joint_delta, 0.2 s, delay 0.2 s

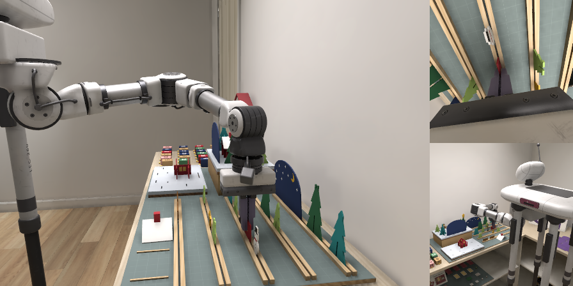R joints -29 97 101 101 85 77 20, 721 -179 46, 0 -1 -100, -100 1 0, 2. Torso joints 641. Base. Camera 571 -772 334, 13 98 -17, 99 -14 -1

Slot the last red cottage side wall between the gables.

R417552445565445535452498
